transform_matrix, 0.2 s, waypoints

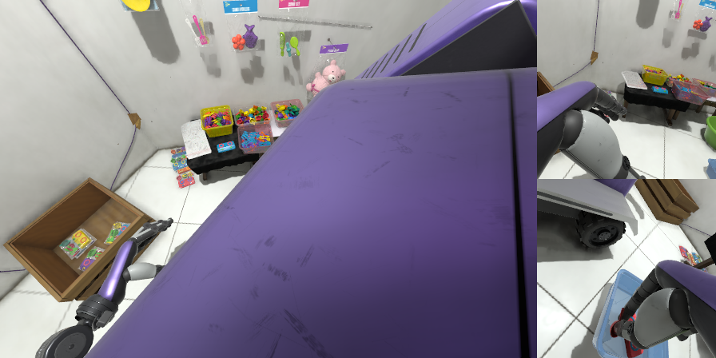R 237 -488 63, -1 -14 -99, 80 59 -9, 0, tips 27 70 217, 29 93 219, 11 79 110, -18 75 98, -39 73 89. L 587 28 349, -26 -71 -66, -91 40 -8, 168, tips 26 18 216, 37 -182 218, 7 -183 219, -22 -184 213, -49 -181 180. Camera 209 -57 1093, 28 -43 -86, -83 -56 1
right matrix: -0.600 0.800 -0.008 0.237 0.793 0.593 -0.142 -0.488 -0.109 -0.091 -0.990 0.063; gripper: 0.000; thumb: 0.027 0.070 0.217; index: 0.029 0.093 0.219; middle: 0.011 0.079 0.110; ring: -0.018 0.075 0.098; little: -0.039 0.073 0.089
left matrix: -0.319 -0.912 -0.258 0.587 -0.578 0.403 -0.710 0.028 0.751 -0.077 -0.655 0.349; gripper: 0.168; thumb: 0.026 0.018 0.216; index: 0.037 -0.182 0.218; middle: 0.007 -0.183 0.219; ring: -0.022 -0.184 0.213; little: -0.049 -0.181 0.180

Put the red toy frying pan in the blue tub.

right matrix: -0.598 0.802 0.003 0.237 0.793 0.591 -0.148 -0.488 -0.120 -0.086 -0.989 0.037; thumb: 0.030 0.084 0.212; index: 0.031 0.080 0.214; little: -0.038 0.072 0.090
left matrix: -0.318 -0.912 -0.261 0.587 -0.577 0.404 -0.710 0.028 0.753 -0.075 -0.654 0.348
